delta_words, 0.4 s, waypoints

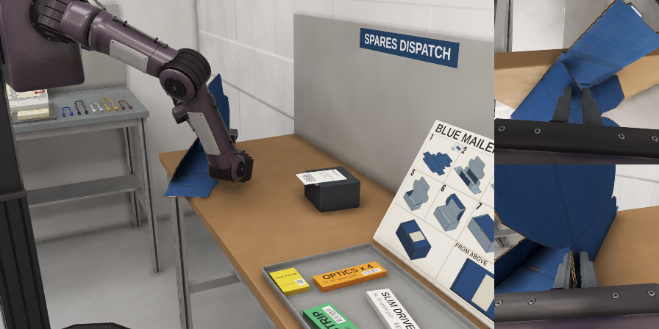R -106 544 1549, -33 23 91, 94 4 34, 10. L -181 541 1857, 47 69 -55, 87 -26 42, 14. Base. Camera 1447, -1 34 94, 100 3 0

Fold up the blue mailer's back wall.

R left 6 up 1 away 10 ccw 1 tipleft 1 close 10 L left 54 down 12 near 50 tipright 1 close 6
